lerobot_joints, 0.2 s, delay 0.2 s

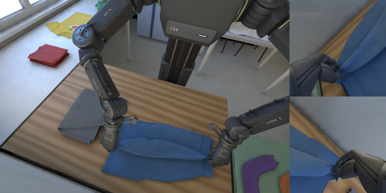R joints 55 36 -83 84 40 -58 60, 550 -159 92, -19 0 -98, 98 1 -19, 0, tips 14 39 104, 17 53 105, 4 49 106, -11 44 102, -23 47 92. L joints 72 53 -122 101 28 -41 88, 452 258 56, -18 0 -98, -98 0 18, 1, tips 15 -36 104, 19 -52 105, 2 -47 105, -11 -45 103, -23 -45 92. Torso joints 849. Base. Camera 718 -19 712, -59 -13 -80, -31 95 7
{"right_j1.pos": 55.2, "right_j2.pos": 36.3, "right_j3.pos": -83.3, "right_j4.pos": 84.4, "right_j5.pos": 39.5, "right_j6.pos": -57.9, "right_j7.pos": 59.9, "right_grip.pos": 0, "right_thumb_x.pos": 14.1, "right_thumb_y.pos": 38.7, "right_thumb_z.pos": 103.7, "right_index_x.pos": 17.2, "right_index_y.pos": 52.6, "right_index_z.pos": 105.0, "right_middle_x.pos": 4.1, "right_middle_y.pos": 49.0, "right_middle_z.pos": 105.6, "right_ring_x.pos": -10.7, "right_ring_y.pos": 44.3, "right_ring_z.pos": 101.9, "right_little_x.pos": -23.5, "right_little_y.pos": 46.9, "right_little_z.pos": 92.1, "left_j1.pos": 72.3, "left_j2.pos": 52.9, "left_j3.pos": -122.4, "left_j4.pos": 100.8, "left_j5.pos": 27.7, "left_j6.pos": -40.5, "left_j7.pos": 88.1, "left_grip.pos": 1, "left_thumb_x.pos": 14.9, "left_thumb_y.pos": -36.1, "left_thumb_z.pos": 104.2, "left_index_x.pos": 18.8, "left_index_y.pos": -51.6, "left_index_z.pos": 105.2, "left_middle_x.pos": 1.8, "left_middle_y.pos": -47.3, "left_middle_z.pos": 105.0, "left_ring_x.pos": -11.0, "left_ring_y.pos": -44.6, "left_ring_z.pos": 102.6, "left_little_x.pos": -22.8, "left_little_y.pos": -45.0, "left_little_z.pos": 91.9, "t1.pos": 848.6, "forward.pos": 0.0, "left.pos": 0.0, "turn_left.pos": 0.0}

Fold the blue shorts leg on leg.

{"right_j1.pos": 54.6, "right_j2.pos": 27.0, "right_j3.pos": -83.2, "right_j4.pos": 64.2, "right_j5.pos": 45.8, "right_j6.pos": -51.3, "right_j7.pos": 49.7, "right_grip.pos": 0, "right_thumb_x.pos": 18.0, "right_thumb_y.pos": 71.5, "right_thumb_z.pos": 81.4, "right_index_x.pos": 16.5, "right_index_y.pos": 33.8, "right_index_z.pos": 97.1, "right_middle_x.pos": 3.5, "right_middle_y.pos": 36.9, "right_middle_z.pos": 100.0, "right_ring_x.pos": -10.7, "right_ring_y.pos": 44.3, "right_ring_z.pos": 102.0, "right_little_x.pos": -22.7, "right_little_y.pos": 47.1, "right_little_z.pos": 92.1, "left_j1.pos": 72.2, "left_j2.pos": 49.2, "left_j3.pos": -123.8, "left_j4.pos": 94.7, "left_j5.pos": 34.9, "left_j6.pos": -37.2, "left_j7.pos": 83.9, "left_grip.pos": 0, "left_thumb_x.pos": 17.8, "left_thumb_y.pos": -70.5, "left_thumb_z.pos": 81.8, "left_index_x.pos": 16.6, "left_index_y.pos": -31.7, "left_index_z.pos": 96.3, "left_middle_x.pos": 3.7, "left_middle_y.pos": -37.1, "left_middle_z.pos": 100.4, "left_ring_x.pos": -10.8, "left_ring_y.pos": -45.0, "left_ring_z.pos": 102.5, "left_little_x.pos": -22.7, "left_little_y.pos": -45.0, "left_little_z.pos": 91.9, "t1.pos": 848.7, "forward.pos": 0.0, "left.pos": 0.0, "turn_left.pos": 0.0}
